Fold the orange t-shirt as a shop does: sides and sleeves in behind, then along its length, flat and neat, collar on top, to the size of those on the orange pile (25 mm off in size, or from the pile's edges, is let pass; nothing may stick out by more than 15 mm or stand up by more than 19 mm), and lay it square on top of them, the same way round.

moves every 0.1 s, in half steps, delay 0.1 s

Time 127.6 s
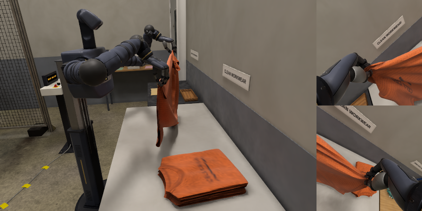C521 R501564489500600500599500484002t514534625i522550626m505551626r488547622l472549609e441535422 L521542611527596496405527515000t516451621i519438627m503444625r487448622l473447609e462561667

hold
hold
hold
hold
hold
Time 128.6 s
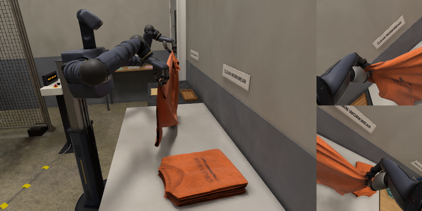C521 R501564489500600500599500484002t514534625i522550626m505551626r488547622l472549609e442535422 L522543611527596496405527515000t516451621i519438627m503444625r487448622l473447609e462561667

hold
hold
hold
hold
hold
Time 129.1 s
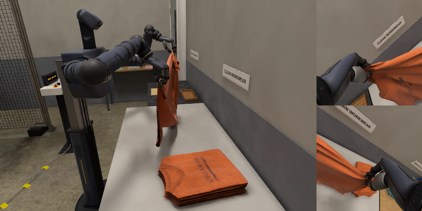C521 R501564489500600500599500484002t514534625i522550626m505551626r488547622l472549609e442535422 L522543611527596496405527515000t516451621i519438627m503444625r487448622l473447609e462561667

hold
hold
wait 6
B498500501
B490500504
B479500510
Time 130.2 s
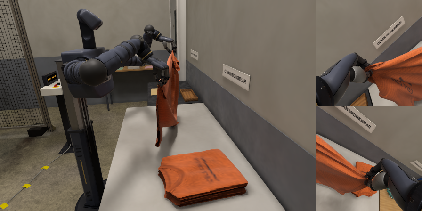C521 R501564489500600500599500484002t514534625i522550626m505551626r488547622l472549609e441535422 L521543611526596496405527515000t516451621i519438627m503444625r487448622l473447609e462561667

B467499517
B457499523
R488494505 L486494507 B448499525
B442498527
L496498499 B438498529
